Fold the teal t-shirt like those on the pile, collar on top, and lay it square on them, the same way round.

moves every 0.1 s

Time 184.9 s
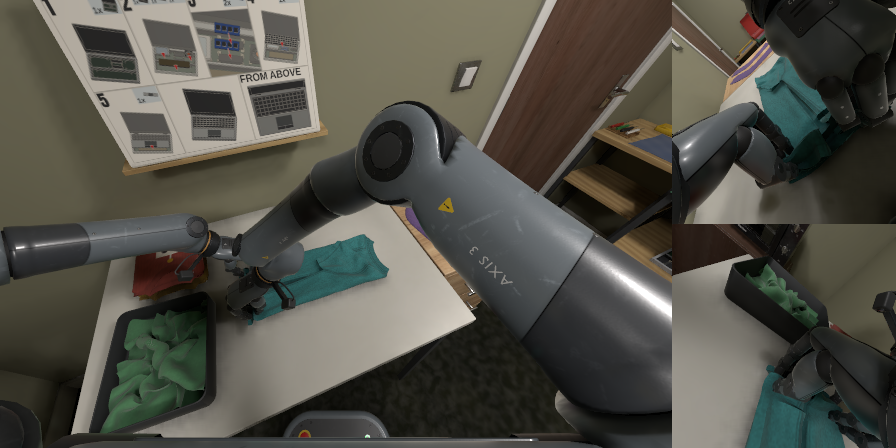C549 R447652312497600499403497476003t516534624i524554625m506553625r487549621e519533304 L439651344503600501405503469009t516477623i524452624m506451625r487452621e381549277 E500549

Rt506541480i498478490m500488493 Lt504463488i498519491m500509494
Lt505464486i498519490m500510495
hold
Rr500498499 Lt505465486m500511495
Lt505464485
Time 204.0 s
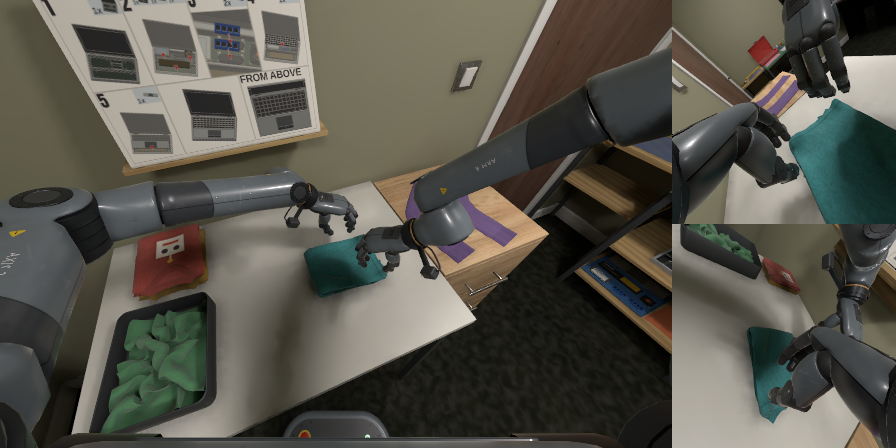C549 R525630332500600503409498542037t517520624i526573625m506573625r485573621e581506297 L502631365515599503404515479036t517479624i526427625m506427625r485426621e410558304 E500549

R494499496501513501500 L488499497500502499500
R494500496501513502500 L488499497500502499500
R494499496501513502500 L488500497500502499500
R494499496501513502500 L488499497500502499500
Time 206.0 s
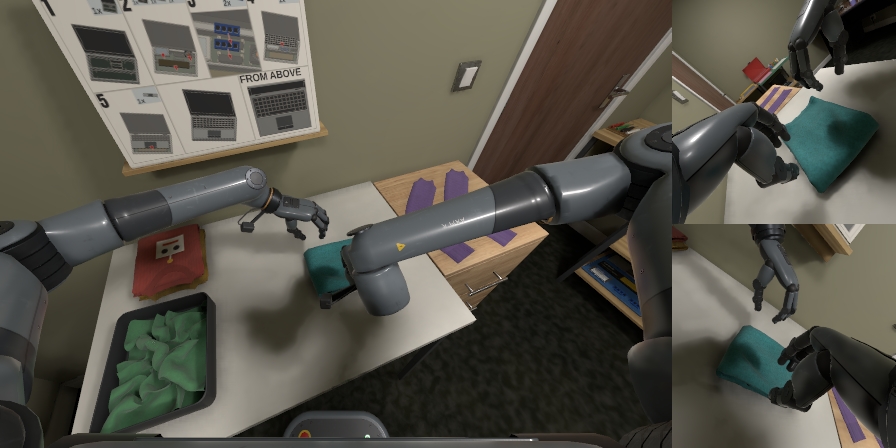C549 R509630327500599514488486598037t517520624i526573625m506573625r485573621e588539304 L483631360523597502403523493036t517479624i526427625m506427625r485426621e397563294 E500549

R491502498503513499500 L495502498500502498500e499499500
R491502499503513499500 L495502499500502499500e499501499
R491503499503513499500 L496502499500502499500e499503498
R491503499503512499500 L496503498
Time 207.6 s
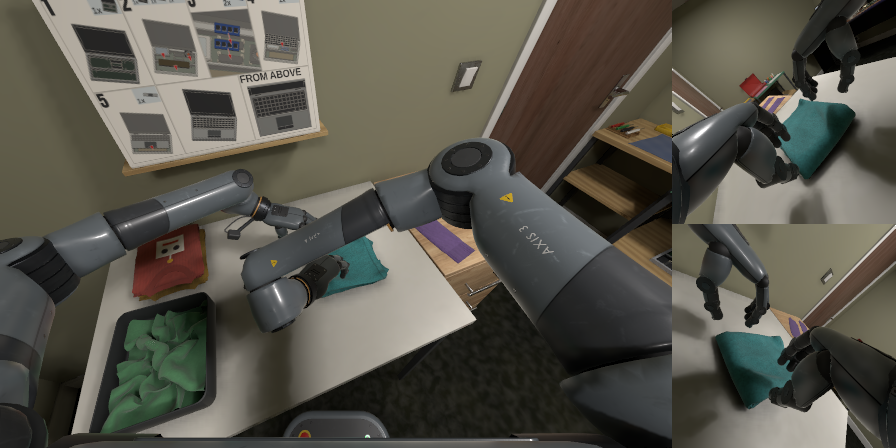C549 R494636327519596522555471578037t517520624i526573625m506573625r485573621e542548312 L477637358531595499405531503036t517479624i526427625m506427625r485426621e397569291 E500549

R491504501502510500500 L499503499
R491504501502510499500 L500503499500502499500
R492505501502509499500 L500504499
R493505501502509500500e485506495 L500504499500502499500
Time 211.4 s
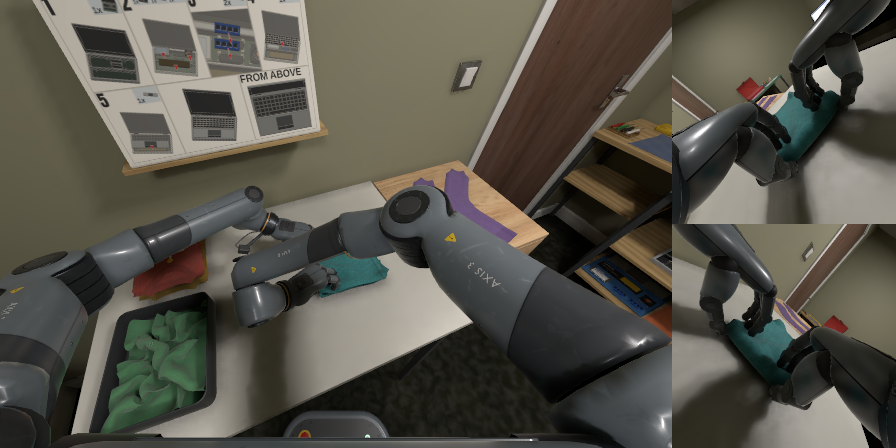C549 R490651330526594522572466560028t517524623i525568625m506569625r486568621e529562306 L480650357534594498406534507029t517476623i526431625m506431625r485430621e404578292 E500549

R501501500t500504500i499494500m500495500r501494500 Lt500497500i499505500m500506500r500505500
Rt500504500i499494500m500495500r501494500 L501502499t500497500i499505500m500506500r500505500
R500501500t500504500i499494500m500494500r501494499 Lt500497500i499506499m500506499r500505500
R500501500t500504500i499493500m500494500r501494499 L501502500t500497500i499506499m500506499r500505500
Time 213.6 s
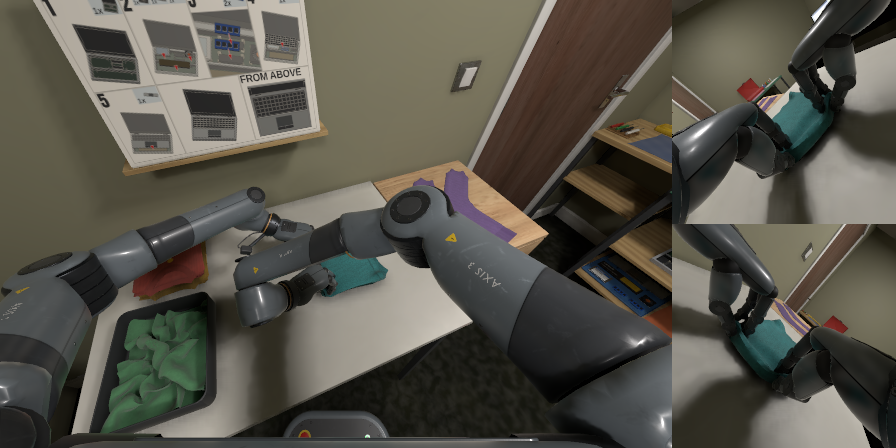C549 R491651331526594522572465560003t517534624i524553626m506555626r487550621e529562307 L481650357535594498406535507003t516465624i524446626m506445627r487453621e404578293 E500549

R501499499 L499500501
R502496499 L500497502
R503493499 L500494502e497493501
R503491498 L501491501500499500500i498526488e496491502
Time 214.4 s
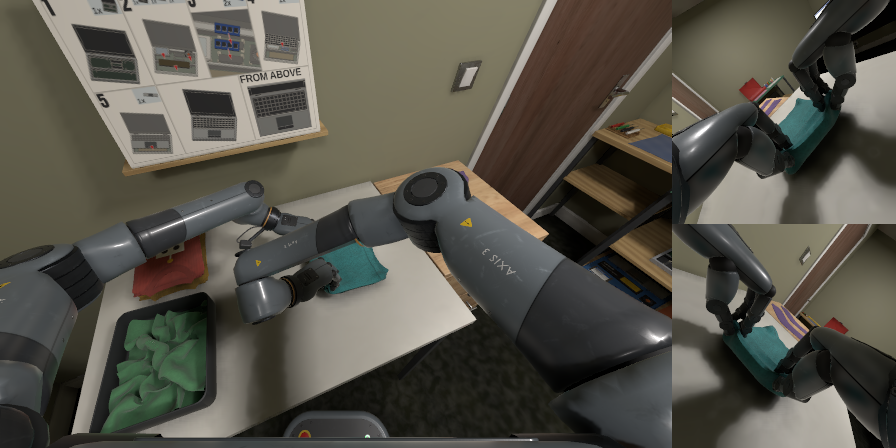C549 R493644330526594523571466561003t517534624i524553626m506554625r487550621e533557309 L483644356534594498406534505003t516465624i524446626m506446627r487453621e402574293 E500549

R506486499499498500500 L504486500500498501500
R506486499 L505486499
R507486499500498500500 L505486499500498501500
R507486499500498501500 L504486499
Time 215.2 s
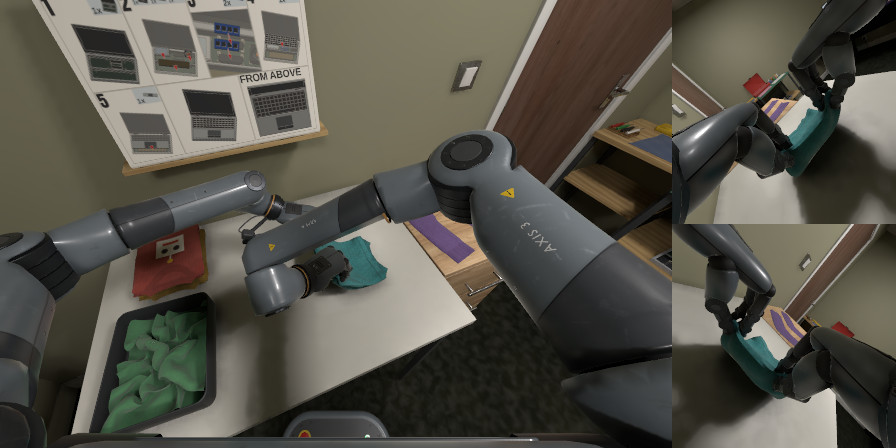C549 R499632329522595522568469566003t517534624i524553626m506554625r487550621e542545312 L487631355532595499405532499003t516465624i524446626m506446627r487453621e398567292 E500549

R506489499500498501500e505484501 L505489499499498501500m500516492
R507490500500498501500e504482500 L504490499499498501500
R506492500499498501500e505484500 L504491499500498501500
R505494499e503488499 L504494499500498501500
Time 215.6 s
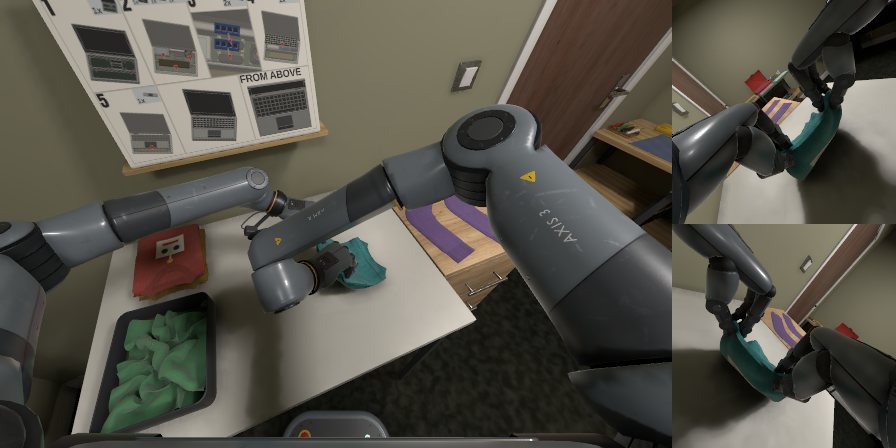C549 R501628329519595523567470568003t517534624i524553626m506554625r487549621e544539312 L489627355530595499405530496003t516465624i524447626m506446627r487453621e397563293 E500549

R503495500 L502495501t506462481
R502498500500500500500
hold
hold
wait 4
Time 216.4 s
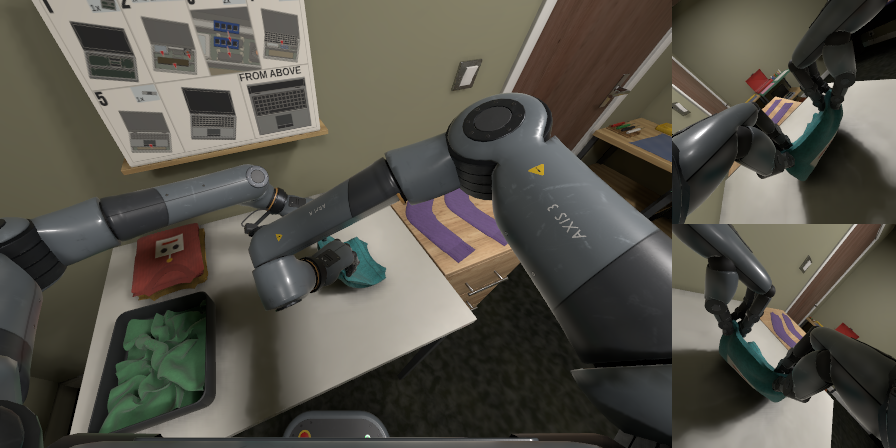C549 R502626330519595523567470568003t517534624i524553626m506554625r487549621e545535312 L489626355530595499405530496003t516465624i524447626m506446627r487453621e397562293 E500549

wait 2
R501497500e501495500 L501497500
R502494500500499501500e501488499 L502494500499500501500
R503492500e500485498 L503492501499499501500
R503492500499499501500e502485498 L503491501
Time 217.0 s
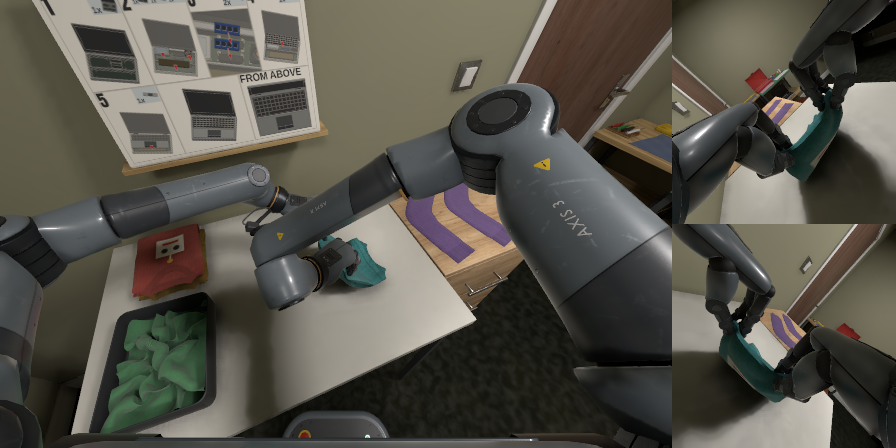C549 R503625330518596523566471569003t517534624i524553626m506554625r487549621e545532312 L490625355529596499404529495003t516465624i524447626m506446627r487453621e397561294 E500549

R504490501499499501500 L502490501500499501500
R504490501499498501500 L502490500500499501500
R504490501 L502490500500498501500
R504489501500498501500 L502489501500498501500
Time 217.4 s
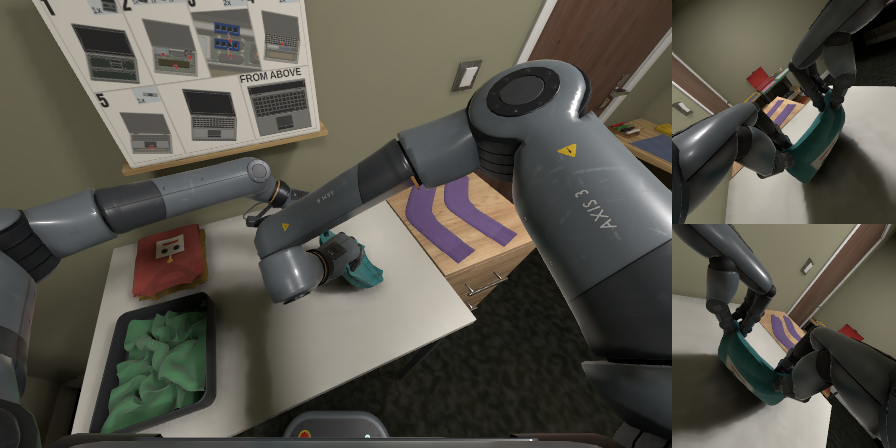C549 R504622330517596522565473571003t517534624i524553626m506554625r487549621e548527311 L491621355528596499404528493003t516465624i524447626m506446627r487453621e397558294 E500549

R504488501500498501500 L502489501499498501500
R504488501499498501500 L502488500499498501500
R505488501499497501500 L502487500499497502500
R505487501499497501500 L502487500499497502500
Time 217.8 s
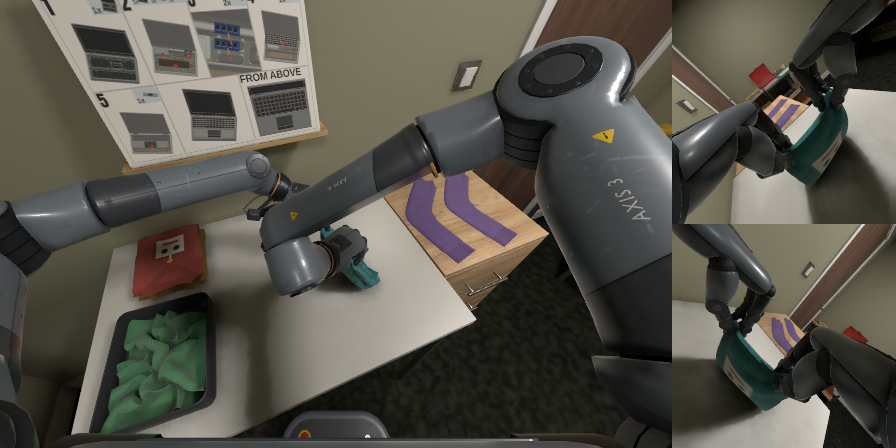C549 R506616331514597522563474573003t517534624i524553626m506554625r487549621e552523310 L492615356526597499404526489003t516465624i524447626m506446627r487453621e396555294 E500549

R505487501499497501500 L502487500499497501500
R505486501499496501500 L501487500499497501500
R505486502499496501500 L501486500500496502500
R504486502499496502500 L501485499500496502500
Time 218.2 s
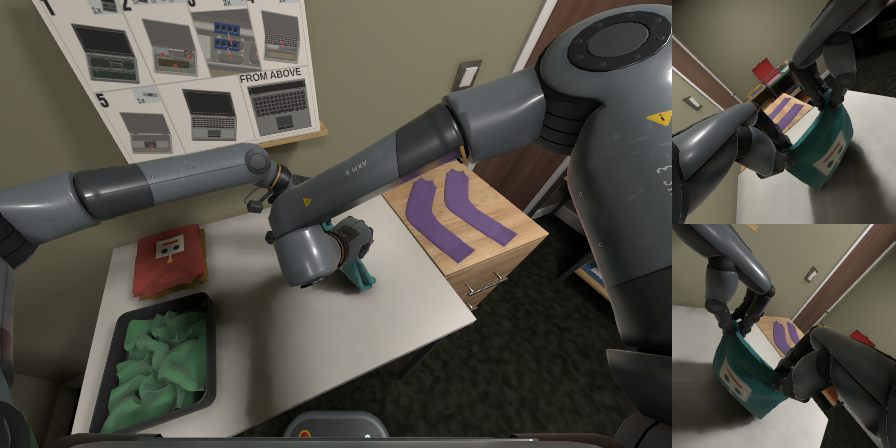C549 R508610332511597521559476577003t517534624i524553626m506554625r487549621e558518308 L493609356524597499404524484003t516465624i524447626m506446627r487453621e395550294 E500549

R504486501499496502500 L500486499499496501500
R504485501499496501500 L500485500498496501500e498486500
R504485501498495501500 L500485499499496502500
R504485501498495502500 L500485499499495502500
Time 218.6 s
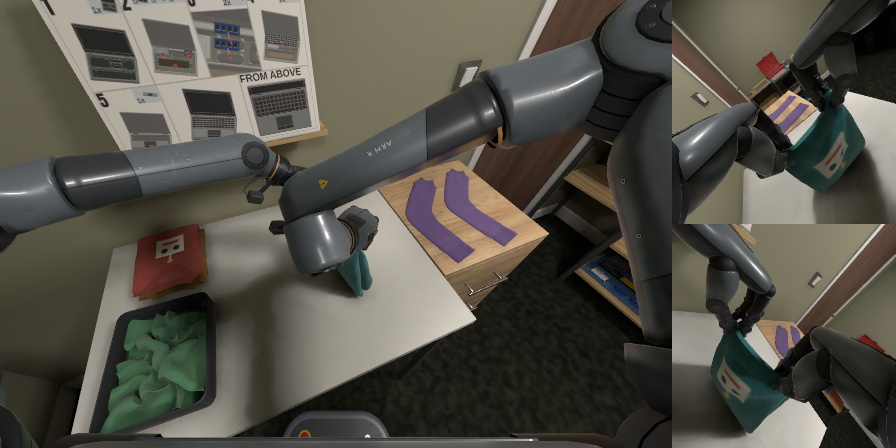C549 R509605332508598521556479580003t518534624i524553626m506554625r487549621e565513305 L493604355522597499405522478003t515465624i524447626m506446627r487453621e395544294 E500549

R504484502499495502500 L499485499499495502500
R503484501499495502500 L499485499499495502500i498525488
R502485501498495501500e519496493 L498485498498495502500
R502486502498494501500e520498493 L498485498498495502500
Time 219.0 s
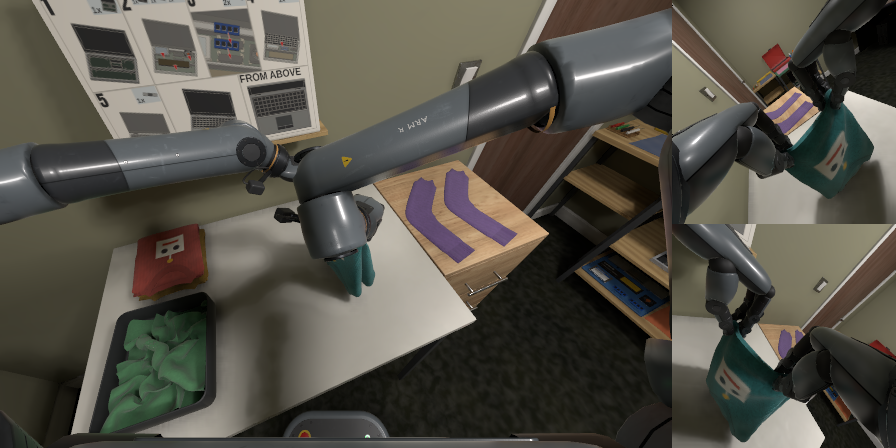C549 R510597333503598518549482585003t518534624i524553626m506554625r487549621e572509302 L492597355519598499407518469003t515465624i524447626m506446627r487453621e393540293 E500549

R503485503499494502500 L497485499498494502500
R503485503499494502500 L497485499499493501500
R502485503498493501500 L497485499499493501500
R501485504498492501500 L496486499498493502500
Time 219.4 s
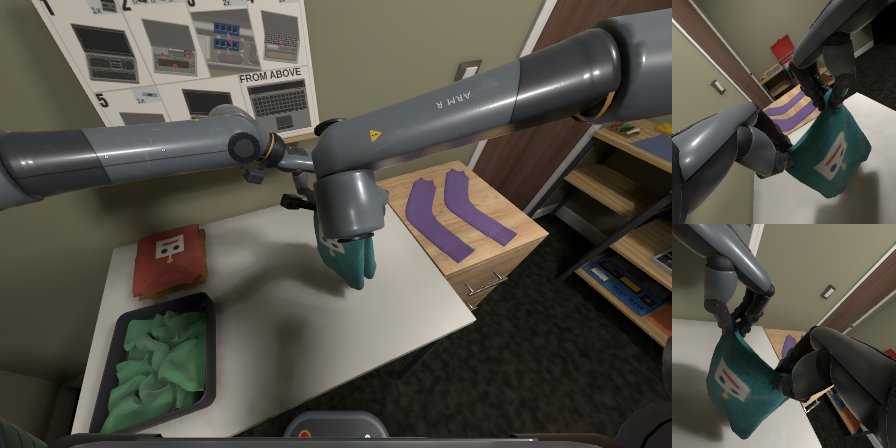C549 R511592334500599517543485589003t518534624i524553626m506554625r487549621e580507297 L491591354518598499409516461002t515465624i524447626m506446627r487453621e392535290 E500549

R501485505498492502500 L496486499498493502500
R502486505498492502500 L496486499498493502500
R502486504498493502500 L496486499498493502500
R501486505498492501500 L496486499498492501500
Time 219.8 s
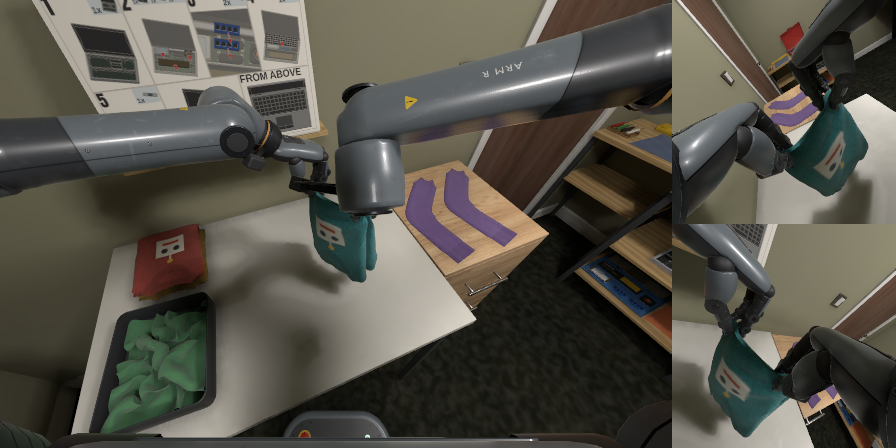C549 R512585336495599513531489594003t518534624i524553626m506553625r487549621e588506292 L489584354515599497414512450002t514465624i524447626m506446627r487453621e391531288 E500549

R500486505498492501500 L495486499498492501500
R499487505498492501500 L495487499498492502500
R500488506498492501500 L495488499498493502500e499489495
R500488506498492502500 L495488499498493501500
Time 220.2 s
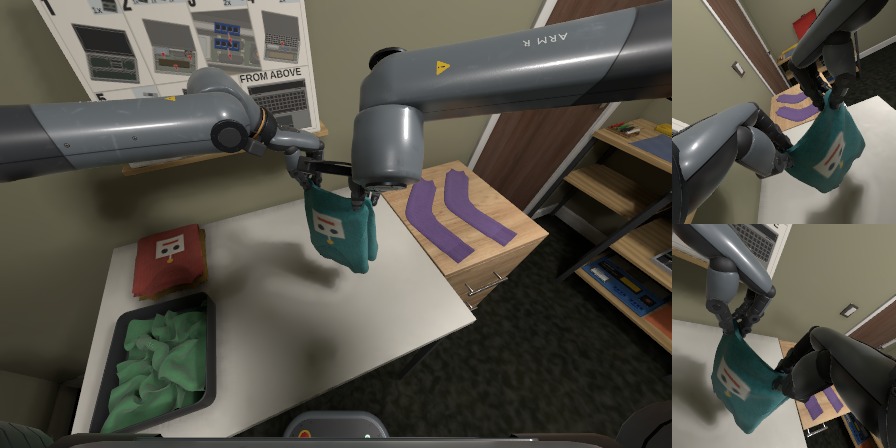C549 R511579339492599510519492598003t518534624i524553626m506553625r487549621e593506289 L487578353514599496421508439002t514465624i524448626m506446627r487453621e390527286 E500549

R500488506498492502500 L496489499498492501500
R500489505498493501500 L496489498498493501500
R499490505498493501500 L495489499498493501500
R499490506498493501500 L495490499498493501500
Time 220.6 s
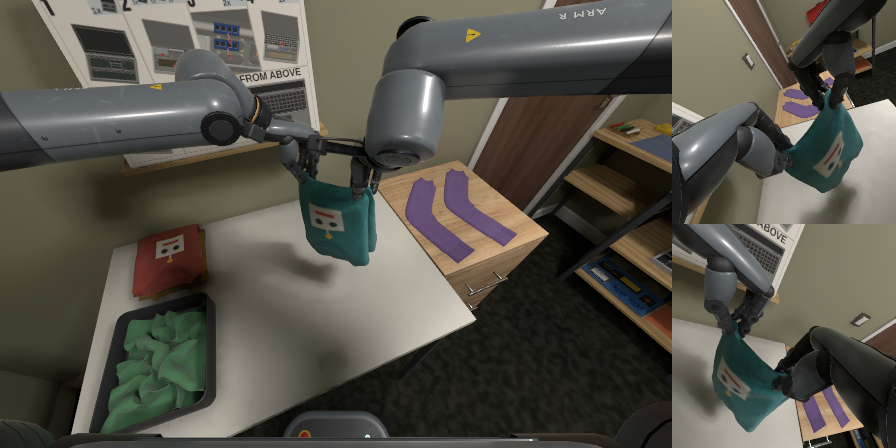C549 R511574341490599506508495600003t519534624i524553626m506553625r487549621e597507286 L485574353513599495428506431002t514465624i524448626m506446627r487453621e389524284 E500549

R499491505499493501500 L496491499499494501500
R499491505499494501500 L496492499499494501500
R499492504498495500500 L496492498498495501500
R499494503498495500500 L497493498498496501500
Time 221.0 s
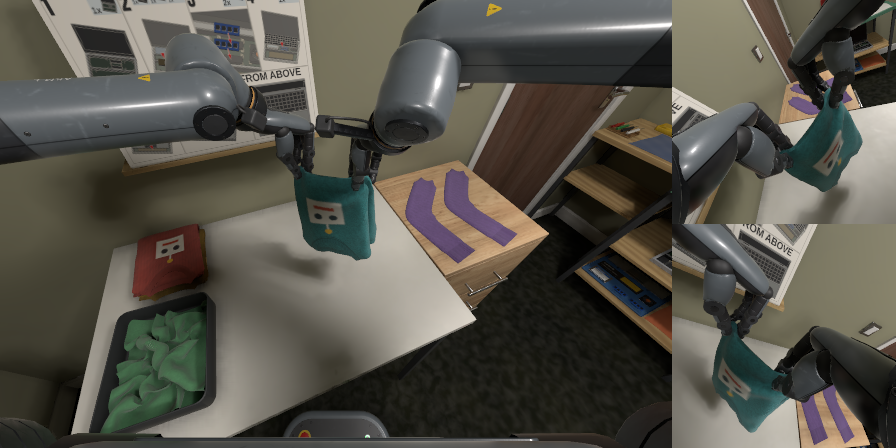C549 R510571343488599503500497600003t519534624i524553626m506553625r487549621e598507285 L484570352512599494434504425002t514465624i524448626m506446627r487453621e389523282 E500549

R499496503 L498496500499497500500
hold
hold
hold
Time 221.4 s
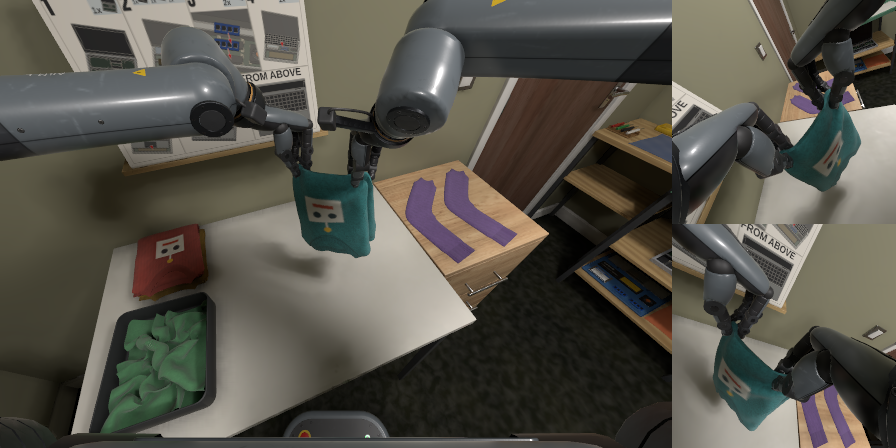C549 R510570344488599501497498600003t519534624i524553626m506553625r487549621e599508285 L483569352513599493437503423002t514465624i524448626m506446627r487453621e389522282 E500549

hold
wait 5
B500500502
B502500511
B504500525
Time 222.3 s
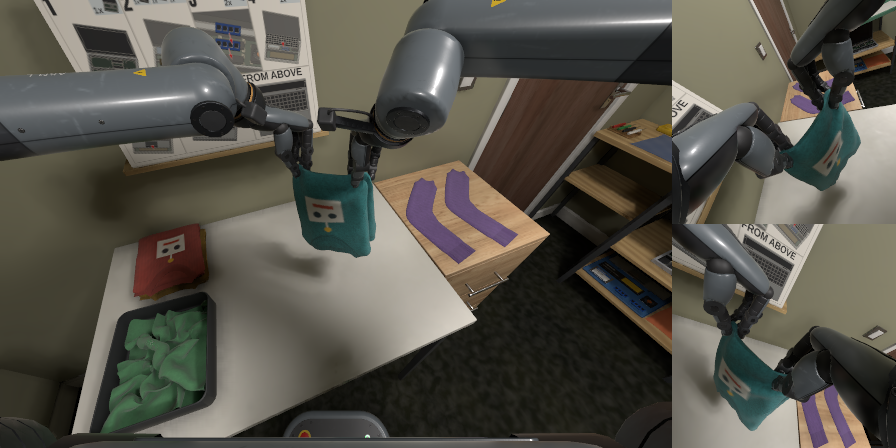C549 R510570344488599502497498600003t519534624i524553626m506553625r487549621e598508285 L483569352513599493437503423002t514465624i524448626m506446627r487453621e389522282 E500549

L498500500 B505500539
R497500501500499500500 B507500550
R497500500 L496500500 B508500559
B509501567
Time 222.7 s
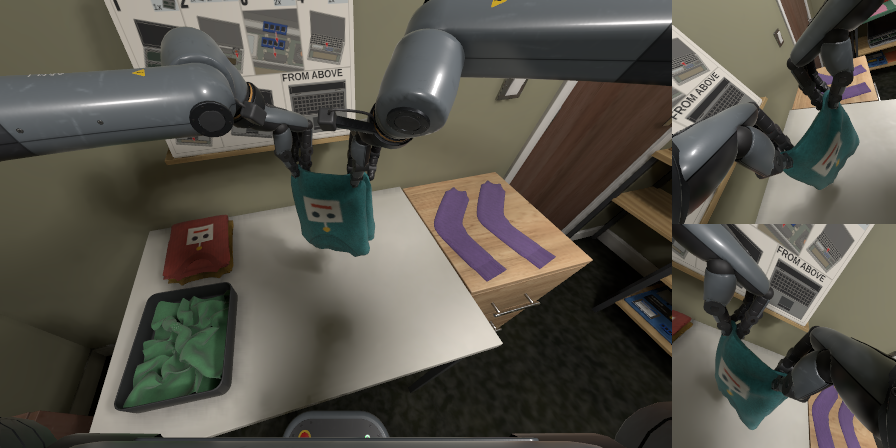C549 R510570344488599502496498600002t519534624i524553626m506553625r487549621e597508288 L483569352512599493437503423002t513465624i524448625m506446627r487453621e387522280 E500549

B510501572
L499499499 B511501575
B511501576
R499500500 B511501576
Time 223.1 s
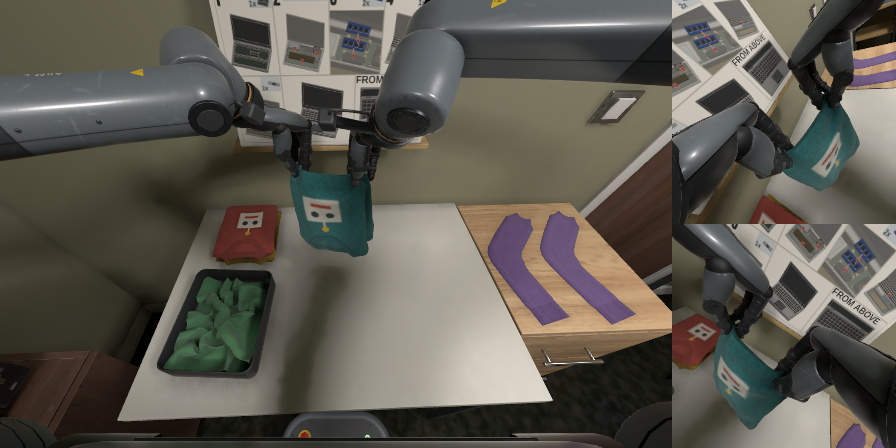C549 R510570344488599501496498600002t519534624i524553626m506553625r487548621e599508285 L483569352513599493437503423002t513465624i524448625m506446627r487453621e389522282 E500549

L499500500 B511501573
R500499499 B510501568
Lt509462482 B508501559
B507501549
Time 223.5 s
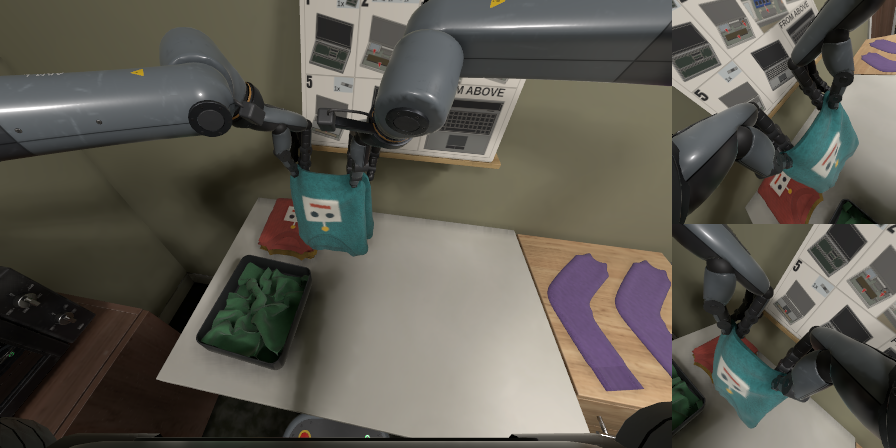C549 R510570344488599501496498600002t519534624i524553626m506552625r487548621e597508287 L483569352513599493437503423002t513465623i524448625m506446627r487452621e388522280 E500549

R502499498 B506500538
L502499499m500517491 B504500527
R503500500 B502500514
L502499500
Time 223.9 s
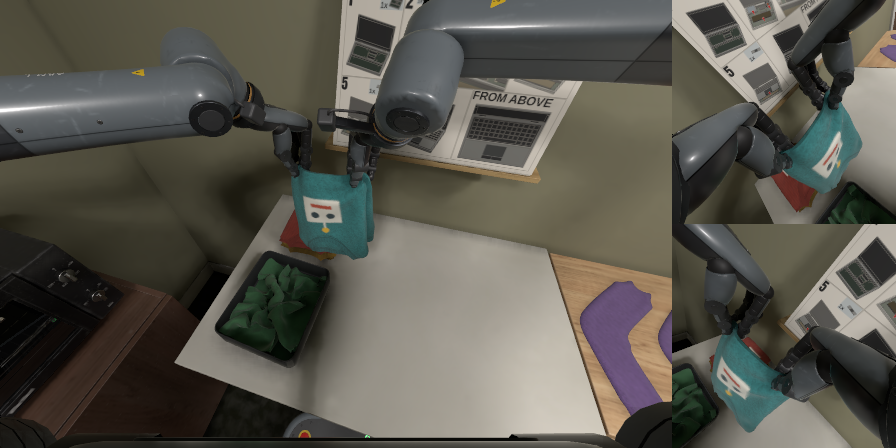C549 R510570344488599501496498600002t520535624i524553626m506552625r487548621e599508285 L483569352513599493437503423002t512465624i524448625m506446627r487452621e389522282 E500549

R503499499 L502499499
hold
hold
hold
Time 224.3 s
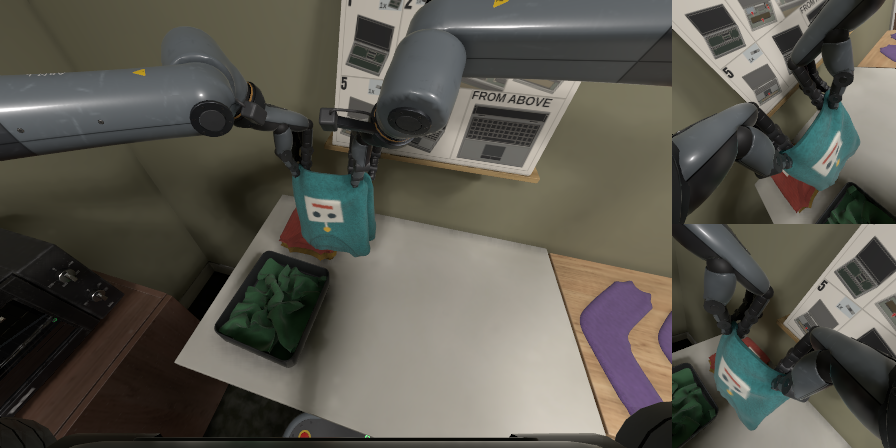C549 R510570344488599502496498600002t520535624i524553626m506552625r487548621e599508285 L483569352513599493437503423002t512465624i524448625m506446627r487452621e389522282 E500549

hold
L500500500
hold
hold
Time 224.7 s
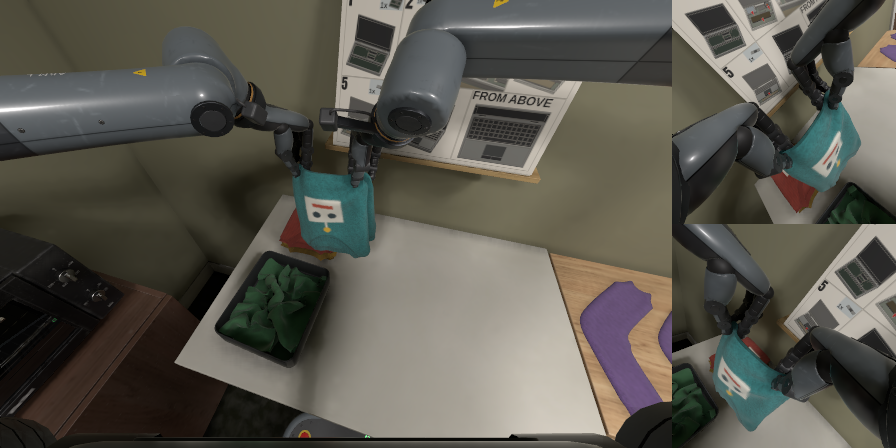C549 R510570344488599502496498600002t520535624i524553626m506552625r487548621e599508285 L483569352513599493437503423002t512465624i524448625m506446627r487452621e389522282 E500549

hold
hold
hold
hold
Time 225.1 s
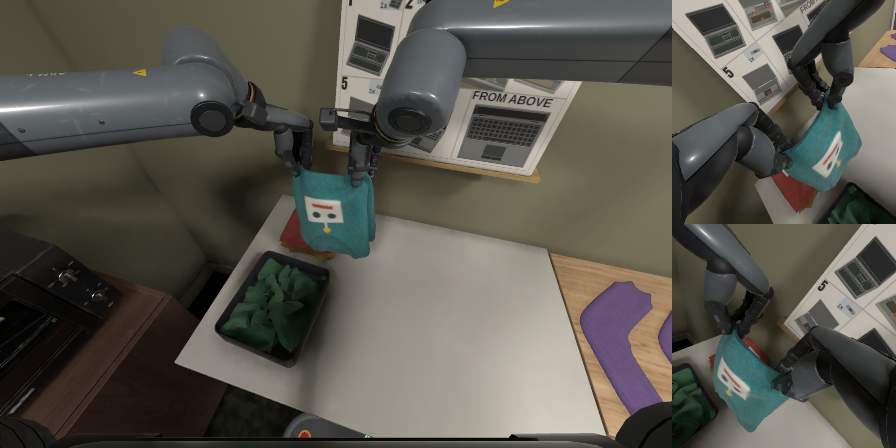C549 R510570344488599502496498600002t520535624i524553626m506552625r487548621e599508285 L483569352513599493437503423002t512465624i524448625m506446627r487452621e389522282 E500549

hold
hold
hold
R499500500 L499500500
R496500502 L496500502
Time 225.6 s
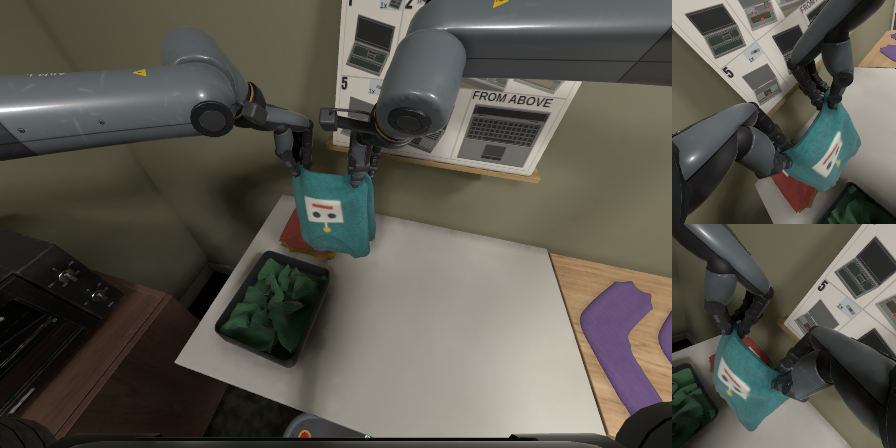C549 R510570344488599502496498600002t520535624i524553626m506552625r487548621e599508285 L483569352513599493437503423002t512465624i524448625m506446627r487452621e389522282 E500549

R493500503 L492499503501500500500
R491501504501500499500 L490499504
R490501505 L489500505
R489501505 L488501506501499500500
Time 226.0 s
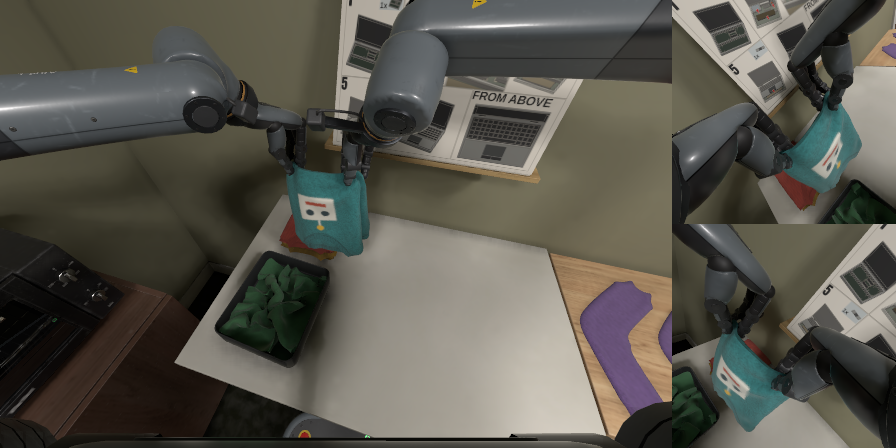C549 R507570345489599502496497600002t520535624i524553626m506552625r487548621e595508288 L480569353513599494437503423002t512465624i524448625m506446627r487452621e388523281 E500549

R489502506501500500500 L488502506
R489503506502499500500 L488502505501500500500
R488503506 L488502506502500500500
R488503506502500499500 L487502506502500499500
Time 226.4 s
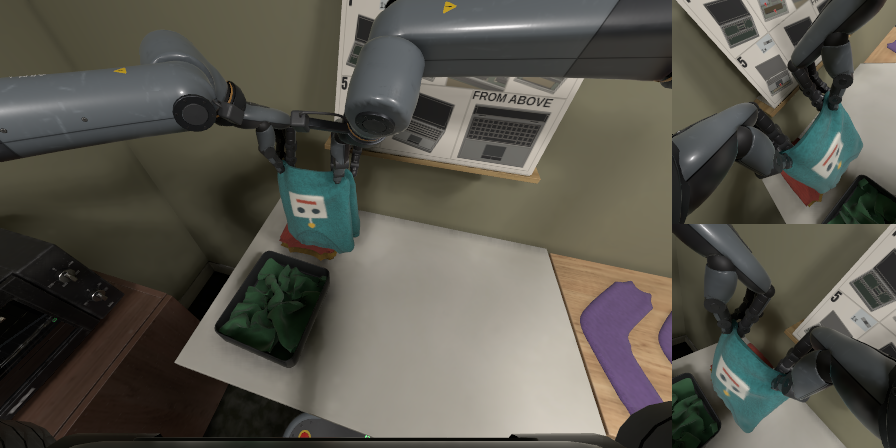C549 R501571348489599504496495600002t520535624i524553626m506552625r487548621e591508292 L474570357513599496437505422002t512465624i524448625m506446627r487452621e386523279 E500549

R488504506503500499500 L487503506502500499500
R488505506 L488504505503499500500
R489505505502499500500 L488504505503499500500
R491505505503499499500 L490505504503500499500
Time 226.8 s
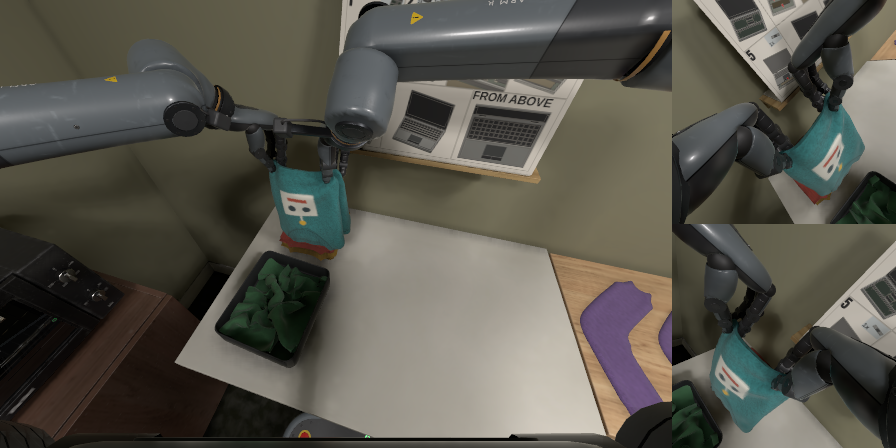C549 R496573351490599507495492600002t520535624i524553626m506552625r487548621e586508295 L469571359514599500438509422002t512465624i524448625m506446627r487452621e384525276 E500549

R491506505503500499500 L491505504503500499500
R492507504503500499500 L491505504503500499500
R493507504504499499500 L491506504503500499500
R493508504504499499500 L492507503503499499500
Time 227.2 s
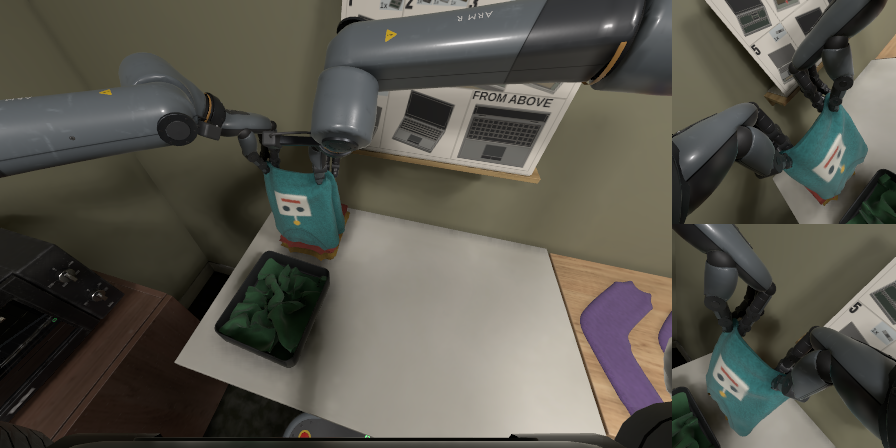C549 R492576353491599512494487599002t520535624i524553626m506552625r487548621e581508298 L465574361516599504438513423002t512465624i524448625m506446627r487452621e383526274 E500549

R494510503504500499500 L494508503504499499500
R495512502504500499500 L494510503504500499500
R495512502504500499500 L495511502504500499500
R496512502504500499500 L495511501504500499500
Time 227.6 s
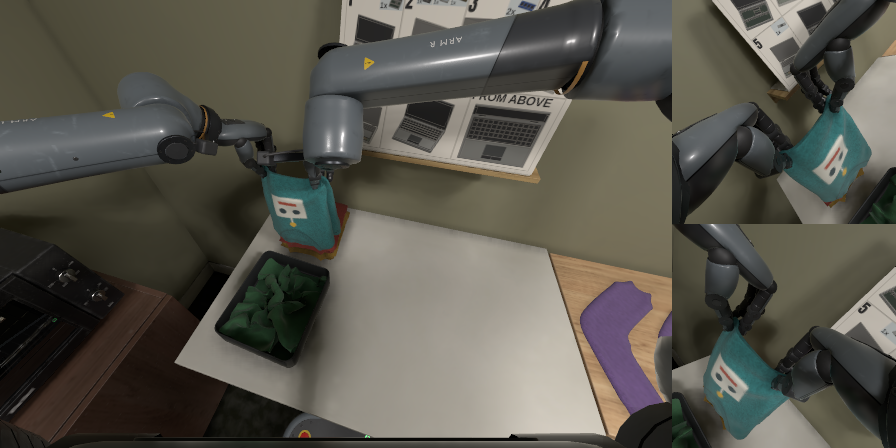C549 R490581355493598518494482598002t520535624i524553626m506552625r487548621e577509300 L463578363517598510439519423002t512465624i524448625m506446627r487452621e381527272 E500549

R497512502504500499500 L496511501504500499500
R497513501504499499500 L496511501504500499500
R498512501504499499500e491500503 L497511501504500499500
R498510500503500499500 L498509500503500499500
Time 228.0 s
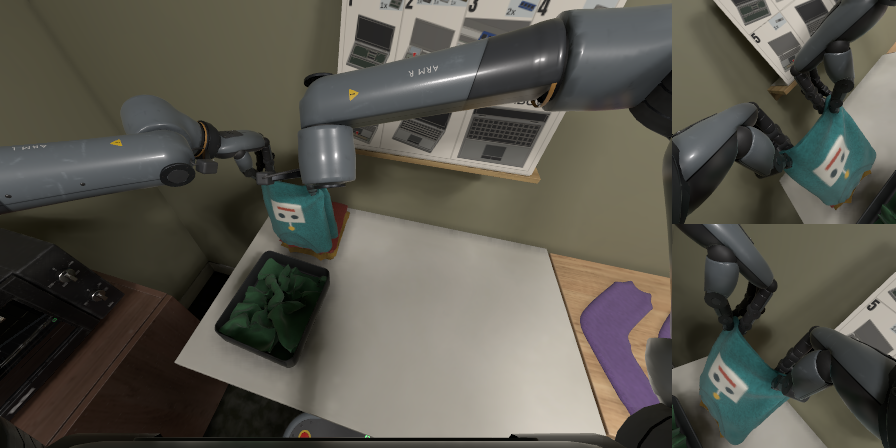C549 R488586356494597524493476597002t520535624i524554626m506552625r487548621e574510302 L461583364518597516439524424002t512465624i524448625m506446627r487452621e380530270 E500549

R499508500503500499500 L499508500503500499500
R500505500
L500501500
hold
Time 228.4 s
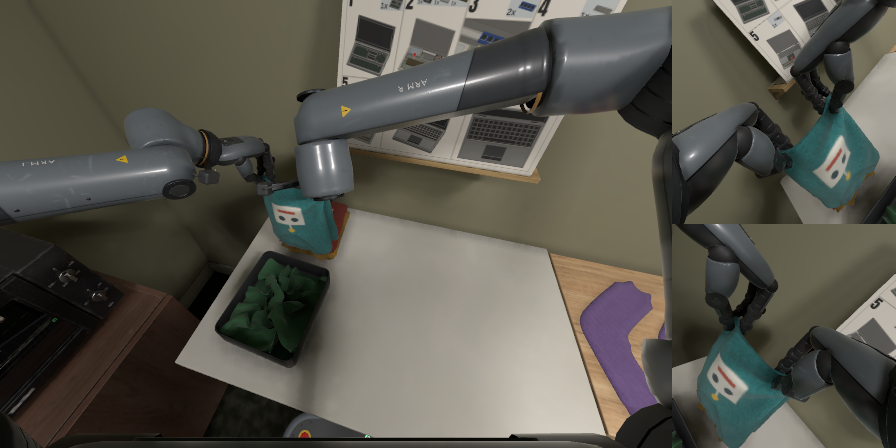C549 R488588356495596526493474596002t520535624i524554626m506552625r487548621e572511303 L461585364519596519440527425002t512465624i524448625m506446627r487452622e380531269 E500549

hold
hold
hold
hold
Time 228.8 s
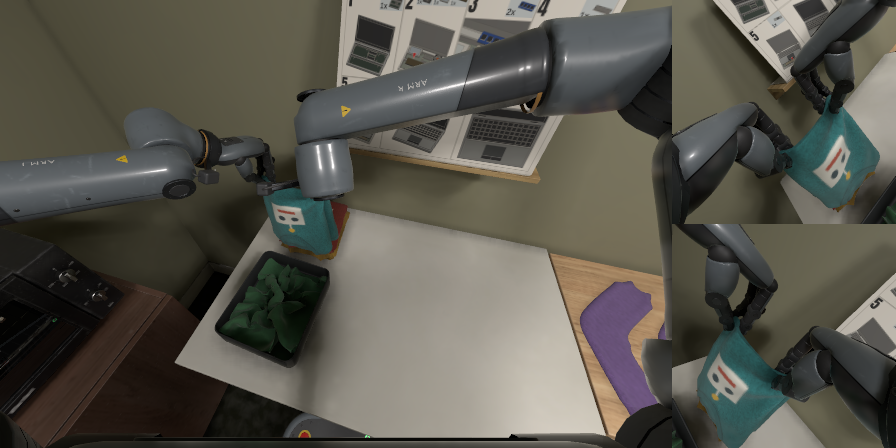C549 R488588356494596526493474596002t520535624i524554626m506552625r487548621e572511303 L461585364519596518440527425002t512465624i524448625m506446627r487452622e379531269 E500549

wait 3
R500501498 L499501498499500500500
R499502497499500500500 L498502497
R498503497498500500500 L498502496499500500500
R498503497 L498503496498500501500
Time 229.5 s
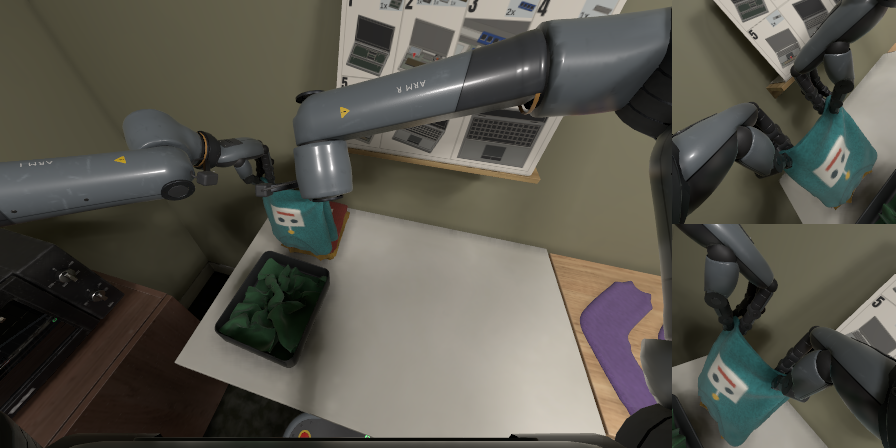C549 R487589355494597525493475597002t520535624i524554626m506552625r487548621e572511303 L460586363519597517440526425002t512465624i524448625m506446627r487452622e379531269 E500549

R498504496499500500500 L498504497
R499505497499500500500 L498504498
R499505498499500500500 L498504498499500500500
R499505498 L499505498
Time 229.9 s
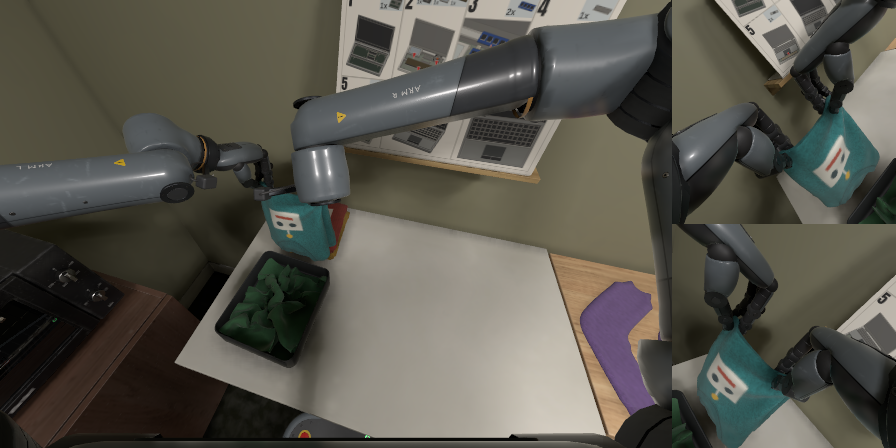C549 R487591354494597523493476597002t520535624i524554626m506552625r487548621e571512304 L460588362519597516439524424002t512465624i524448625m506446627r487452622e379531268 E500549

R500506499 L499506499
R500507500 L499507500
R500508500 L500507500501500500500
R500509500501500500500 L500509500
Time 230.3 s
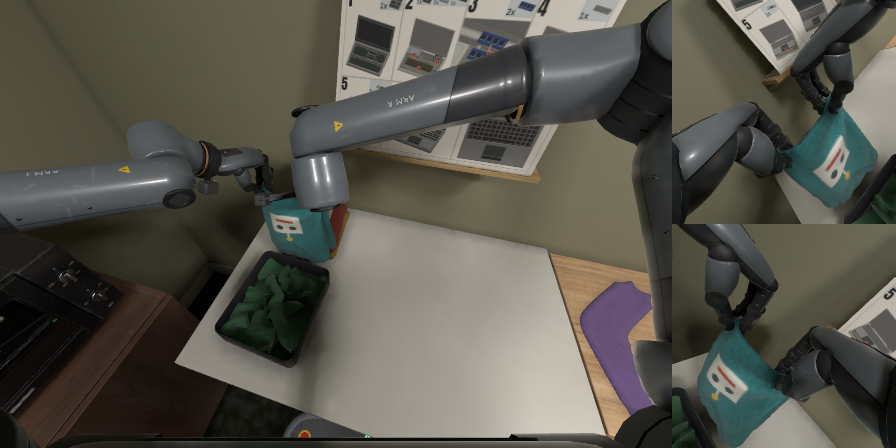C549 R486594354494597523493477597002t520535624i524554626m506552625r487548621e570514305 L459591362518597516439524424002t512465624i524448625m506446627r487452622e379532269 E500549

R501510501502500500500 L500510500501500499500
R501510501502500499500 L500509501502500499500e500502501
R500509501502500499500 L500509501502500500500
R501509502502500499500 L500509502502500500500
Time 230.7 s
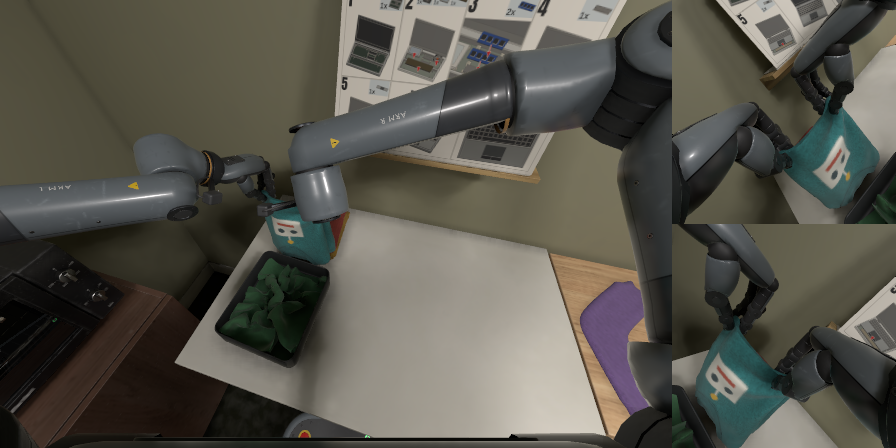C549 R486599355495597526493474596002t520535624i524554626m506552625r487548621e568516306 L459595362519597518440526425002t512465624i524448625m506446627r487452622e379533269 E500549

R502508503503500499500 L501509503503500499500
R502508505503500499500 L502508505503500499500
R502508506504500499500 L502508507504500499500
R503508508505500499500 L503507508505501498500
